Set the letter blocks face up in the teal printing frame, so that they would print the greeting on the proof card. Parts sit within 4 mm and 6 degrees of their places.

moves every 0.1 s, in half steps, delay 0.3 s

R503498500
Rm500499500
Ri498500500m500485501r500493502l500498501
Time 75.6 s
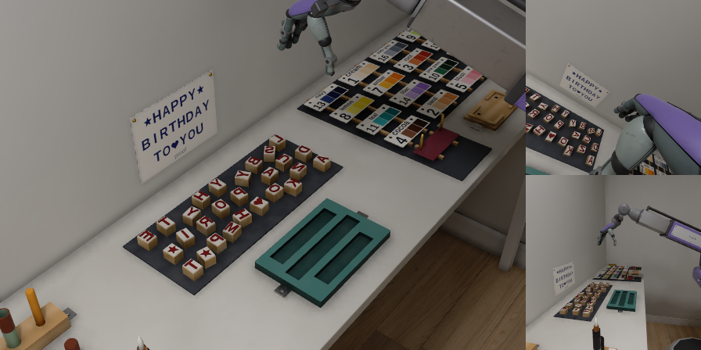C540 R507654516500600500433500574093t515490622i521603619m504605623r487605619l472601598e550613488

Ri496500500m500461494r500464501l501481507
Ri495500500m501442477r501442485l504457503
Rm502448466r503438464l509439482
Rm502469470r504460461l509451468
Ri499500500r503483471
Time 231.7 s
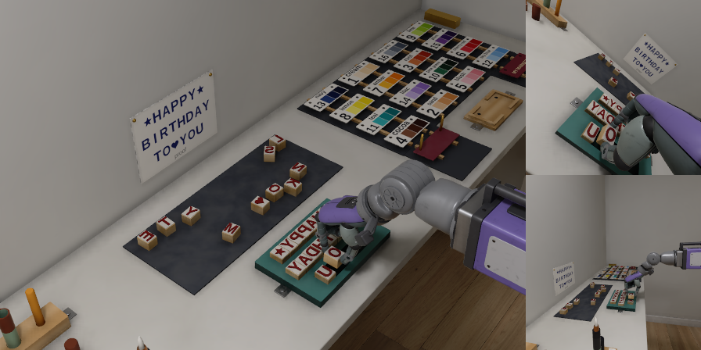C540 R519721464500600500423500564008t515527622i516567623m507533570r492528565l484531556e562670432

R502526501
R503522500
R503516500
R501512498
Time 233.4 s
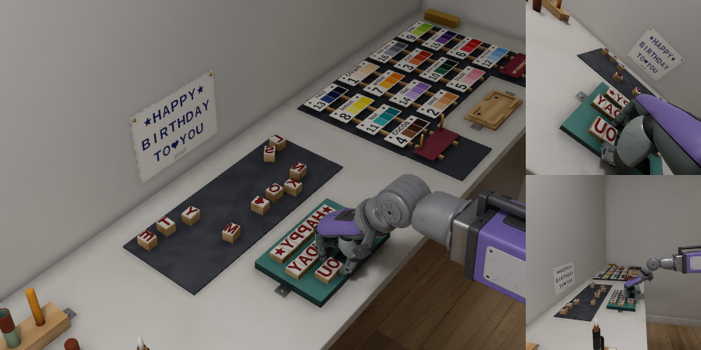C540 R519729463500600500423500564011t515525622i516569623m507533570r492528565l484531556e561676432

R503484500
R500474500500502500500t500499500
R490464507500512500500m500500502r500500501l500500501
R474460516500524500500i500501500m500500506r500501505l499500506
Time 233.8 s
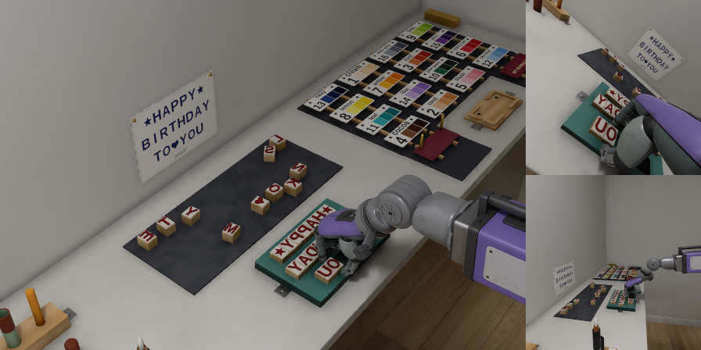C540 R520728463500600500423500564014t515523622i516571623m507533570r492528565l484531556e562675431

R452470529502540501500m499500509r500501506l499500505
R436484537500554500500i499502500m499501507l499500509
R424494544500564500500m499501504r500501503l500500504
R420496546500568500500m500501503r499502506l500501507
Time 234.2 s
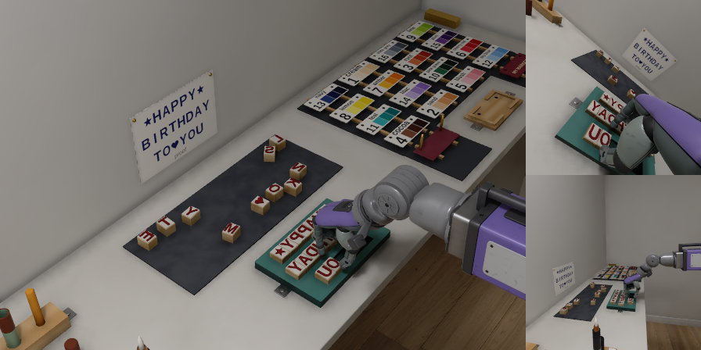C540 R516722465500600500430501571015t515522622i516571623m507533574r492529569l483531559e556670432

R420498546502568501500m500501503l500502504
R420498546502568501500m500501503r499501503
R422498547502568501500m500501503r500500502l500501502
R422498547500570500500m500501503r500500501
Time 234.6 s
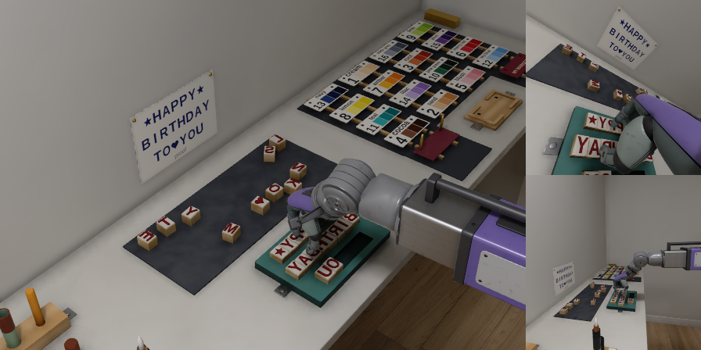C540 R502721473500600499465501594016t515522622i515573623m506534580r492530575l482531567e533669435

R422498547500568500500m500501503
R421498544500568500500m500501503l500500501
R429500540501560498500m500501503l500500501
R440502535500552500500m500501502
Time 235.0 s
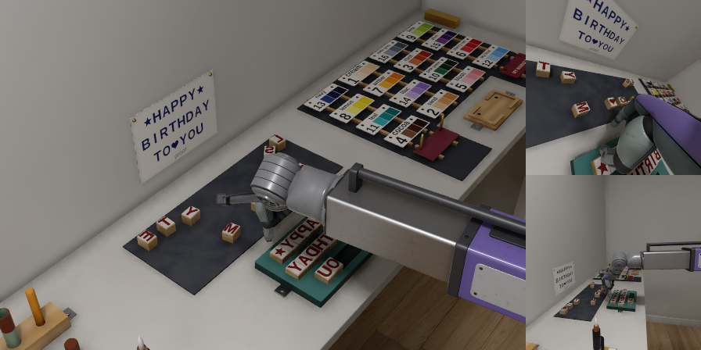C540 R486721482500600499510501599016t515522622i515573623m507535583r491531578l482533569e506670443

R457504526502538501500l500500501
R474504516502524501500
R491502506500510500500
hold
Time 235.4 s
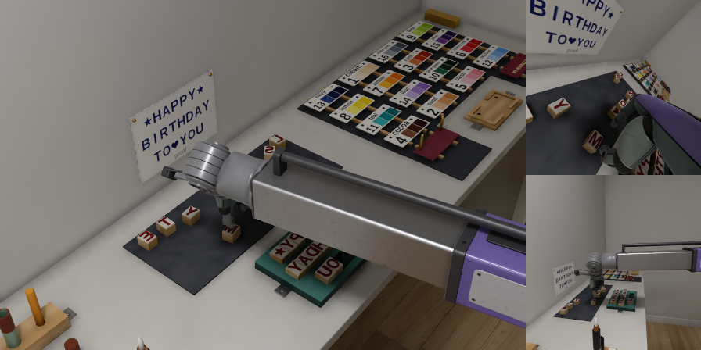C540 R473721490500600500547500588017t515522622i515573623m507536586r491531578l482532570e484670452

hold
hold
B504502500
B515506500
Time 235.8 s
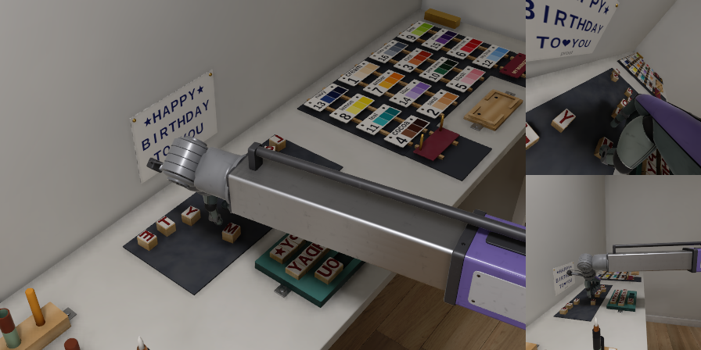C540 R470722491500600500553500585017t515522622i515573623m507536586r491531578l482532570e481671453

B529512500
B539516500
B541516500
B532513500
